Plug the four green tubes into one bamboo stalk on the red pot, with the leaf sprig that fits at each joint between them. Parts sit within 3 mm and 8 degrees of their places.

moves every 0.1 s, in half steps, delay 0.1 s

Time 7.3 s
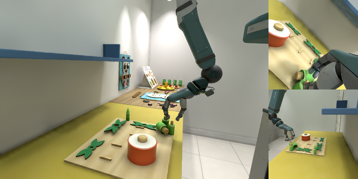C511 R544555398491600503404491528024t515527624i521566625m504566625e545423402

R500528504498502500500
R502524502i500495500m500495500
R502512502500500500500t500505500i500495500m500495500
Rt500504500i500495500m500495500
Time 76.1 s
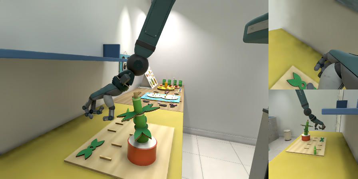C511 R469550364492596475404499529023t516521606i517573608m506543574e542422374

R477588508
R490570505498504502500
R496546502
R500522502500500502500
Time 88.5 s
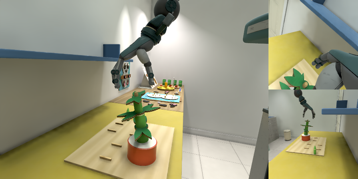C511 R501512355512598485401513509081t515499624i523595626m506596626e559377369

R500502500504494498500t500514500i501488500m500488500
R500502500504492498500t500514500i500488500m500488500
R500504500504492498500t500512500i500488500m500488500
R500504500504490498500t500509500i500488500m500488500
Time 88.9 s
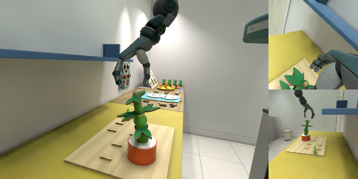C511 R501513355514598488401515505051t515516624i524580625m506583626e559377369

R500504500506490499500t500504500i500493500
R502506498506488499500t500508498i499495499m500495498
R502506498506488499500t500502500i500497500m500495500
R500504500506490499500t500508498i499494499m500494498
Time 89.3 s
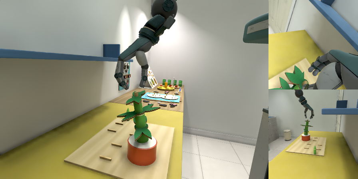C511 R501514355516599493401516498031t515525624i524570625m506571625e558378368

R500504500506490497500t502520494i499488497m500489497
R500504500506488497500t500503500i500498500m500498500
R500504498506488499500t501508498i500496499m500496499
R500504498506490499500t499487504i501507502m500505502
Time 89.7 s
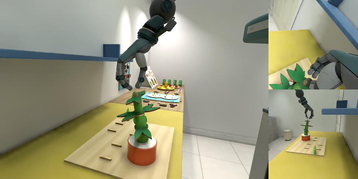C511 R501515355518598499402518491008t516539621i523561623m506562623e558379368

R500504498504490498500
R500504500504492498500
R502504500504492498500
R502504500502494498500
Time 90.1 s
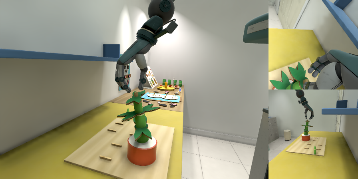C511 R501516355519598504403519484025t515527625i524567625m506567625e557379367

R500502500502496498500
hold
R500500500500498500500
hold
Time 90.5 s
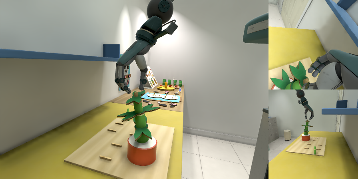C511 R501516355520598506404521481026t515526625i524567625m506567625e557380367

hold
R502508500
R504514500500498500500t500507500i500495500m500496501
R504516500
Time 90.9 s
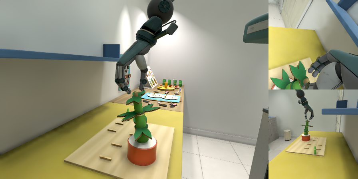C511 R501517355520598506404520481026t515526625i524567625m506567625e557380367

R504514500t500507500i500495500m500495500
R504510500t500506500i500495500m500494500
Rt500505500i500495500m500494500
Rt500501500i500494500m500499500
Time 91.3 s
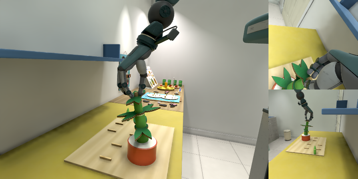C511 R502519355519598507404520480014t515533625i524561626m506562626e555382367

R500502500500500500500t500501499i500494500
R504506502500500502500i500494500
R506510503i500494500m500500499
R510510505500502504500t500508498i499498499m500496499
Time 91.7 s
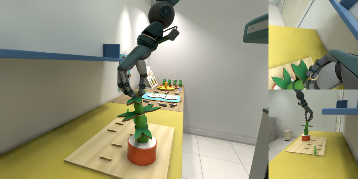C511 R502519355518598507404519480011t515532625i524555626m506561626e555382367

R512510505497502506500t501516496i499497498m500493498
R512510505497502506500t502522493i498496497m499491496
R512510505498502504500t503521493i499495497m499493497
R512510505497502506500
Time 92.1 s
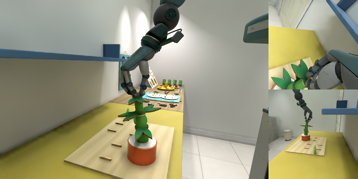C511 R504520356514599505403515481004t514535624i523551624m506557624e556382367

R512508505497502506500i499496498
R512510505497502506500
R510510505497502506500
R510510505497504506500
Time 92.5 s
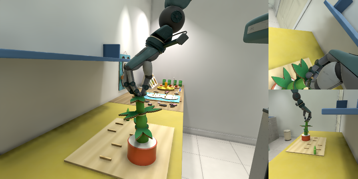C511 R505520356510599504402510483002t513536624i523550623m506557624e556381367

R510512503497504506500
R512512503497502506500
R512512503497502506500
R510512503497502506500
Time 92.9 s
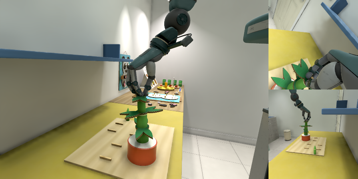C511 R507520357505600502401505484002t513537624i523550623m506557624e556381368

R508512503497502506500
R508514503498502504500
R506516503498502504500
hold
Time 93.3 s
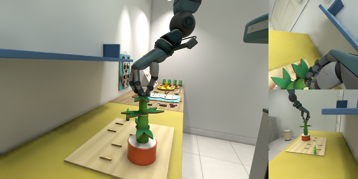C511 R509520358501600501401501486002t513537624i523550623m506557624e556381368

R502516500
hold
hold
R502514498t505527488i498492497m500490495
R504514496t507536481i497487494m500485492
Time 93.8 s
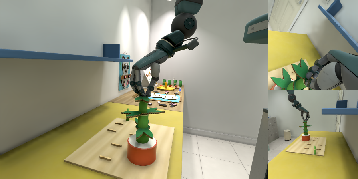C511 R509520358500600500401500486002t513537624i523550623m506557624e555382368

R504508496t507537480
R502502498t506536481m498485492
R502502496t504526488i496495497m496489495
R503500494t502505497i499510502m497498499
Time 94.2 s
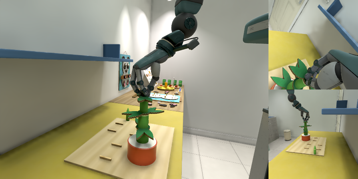C511 R510520358500600500401500486000t514544622i523543621m506557623e556381368

Rt501485503i502520505m501509502
Rt502480504i502517504m501512503
Ri502517504m501510503
R498502498i501514502m500507502
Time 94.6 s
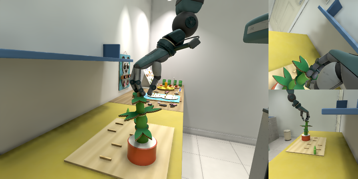C511 R510519358500600500401500486014t515532624i524557624m506563624e556381368

R498492498t500493500i501517501m500510501
R498476500i500516501m500509501
R497446506i499512500
R496428518500504500500i499505500m500502500
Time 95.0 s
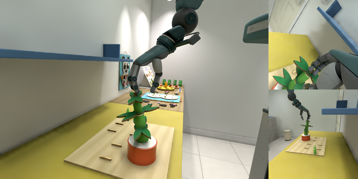C511 R509514358500600500401500486037t515524624i524576625m506574626e560376368

R492460549500512500500i500496500m500497500
R483504581500520500500i500493500
R477536598500524498500m500497500
R477544600500524500500i500497500
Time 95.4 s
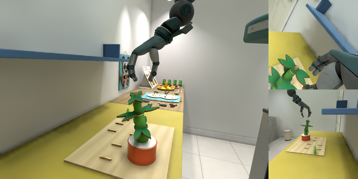C511 R506511372500600500400500499034t515523624i524572625m506572626e560374376

R481546601500522500500
R481544601502522500500
R479546601502520500500m500499500
R479546601502520500500
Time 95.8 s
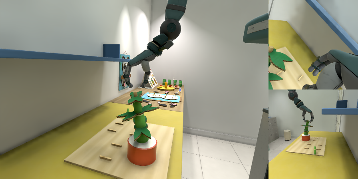C511 R503520389500600500401500513033t515523624i524571625m506571626e556381385

R479546601500520500500
R481544601500520502500
R481544601502520502500
R479546601502518500500
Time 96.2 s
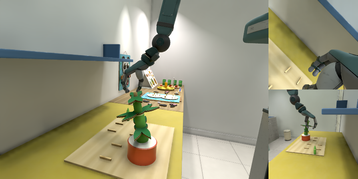C511 R498529410500600500404500527033t515523624i524571625m506570626e552391397

R479550599500516500500
R482556591500516500500
R488568571500512502500
R494576548502508502500
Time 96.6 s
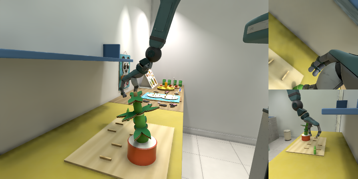C511 R494541429501600499408501539033t515523624i524571625m506570626e551404408

R498564524
R499542508
R502520500
hold
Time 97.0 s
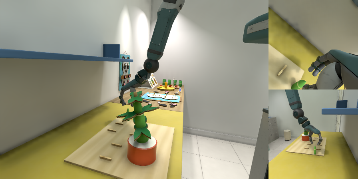C511 R493552433500600500409500541033t515523624i524571625m506570626e549417412

hold
R500500500
R500502500
R500510500
R500522500
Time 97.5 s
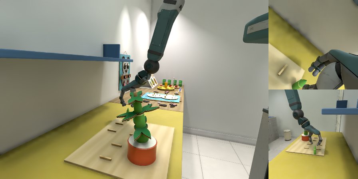C511 R493553433500600500409500541033t515523624i524571625m506570626e549419412

R500540500
R500552500t500504501i500495500m500494500
R500546500
R500532500t500504500i500495500m500494500
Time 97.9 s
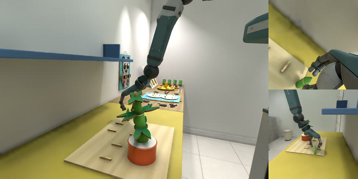C511 R493560433500600500409500541031t515523624i524570625m506569626e549425412

R500516500500500500500t500506500i500495500m500494500
Rt500506500i500495500m500494500
Rt500505500i500494500m500494500
Rt500506500i500494500m500494500
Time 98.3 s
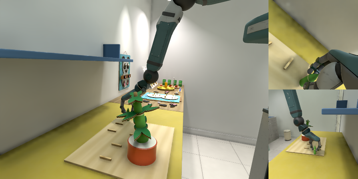C511 R493565433500600500409500541017t515530625i524563626m506561626e549430412

Rt500501499i500494500m500499499
Rt500503499i500499500m500497499
R500500500t501510497i499497498m500494497
Rt502518495i498495497m499491496
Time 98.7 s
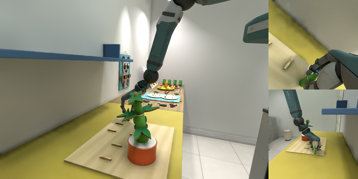C511 R493565433500600500409500541014t515530625i524559626m506559626e549430412

R500496500t501516495
R500484500i499494498
R500464500t501514496
R500434498
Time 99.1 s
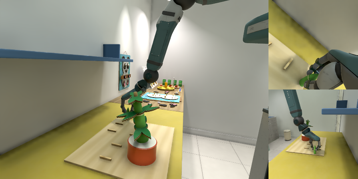C511 R493563433500600500409500541012t515532624i524559625m506558626e549426412

R501408492
R505400472500496500500t501515495
R510404451500492500500t501517495i498492498m500491496
R515416427500488498500t501519494i498492497m500490496
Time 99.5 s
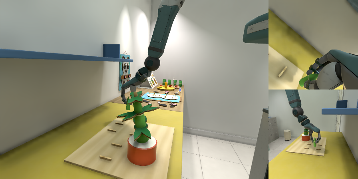C511 R493547431499600500408499540012t515532624i524559625m506558626e550411411

R518428413500484498500i498491497
R519436403500482498500m500490495
R519440401500482500500
R519440399498480500500
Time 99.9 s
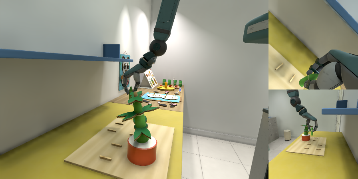C511 R497530414500600501404500529011t515532625i524558625m506558626e552394401

R519440399498480498500
R517440399498480498500
R517440399500478500500
R519440397500478500500
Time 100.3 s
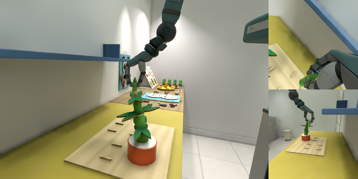C511 R501518394500600500401500516011t515532625i524558625m507558626e556381389

R519440397498478498500
R519442397498478498500
R519448399500478500500
R516476407500478500500
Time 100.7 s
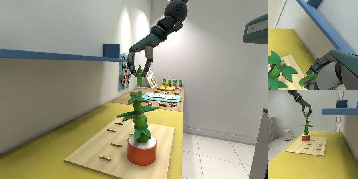C511 R506504371500600500400500497011t515532625i524558625m507558626e566367375

R513508423500482500500
R506530452498490500500t500517494i499493497m499491496
R502534480t500515496i499494498m499492497
R503522494t500514496
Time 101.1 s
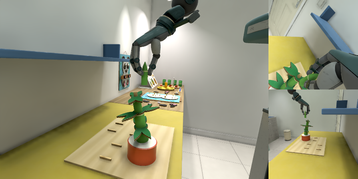C511 R508504359500600501401500487011t515532625i524558625m506558626e566369370

R502508498
hold
hold
R494500499502498496500
